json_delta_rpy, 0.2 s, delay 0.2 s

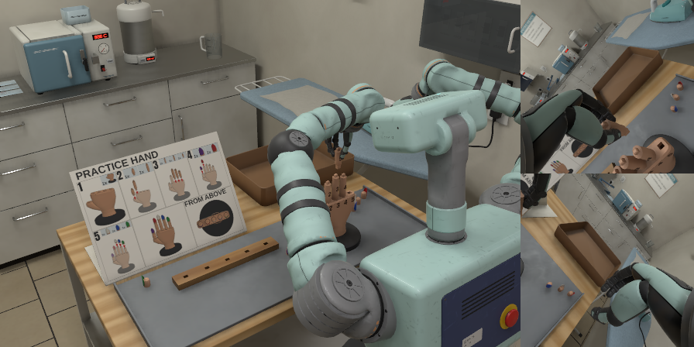R 517 -365 274, 0 0 -100, 100 9 0, 28, tips 13 19 104, 18 60 105, 3 60 105. L 528 -157 258, 0 0 -100, -100 2 0, 11, tips 13 -27 104, 17 -50 105, 3 -50 105. Base. Camera -397 649 881, 75 -45 -49, -53 -85 -3

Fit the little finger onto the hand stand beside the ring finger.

{"right": {"position": {"x": 0.0, "y": 0.4, "z": 0.1}}, "left": {"position": {"x": -8.8, "y": -2.4, "z": -21.0}, "grip": 0.00}}
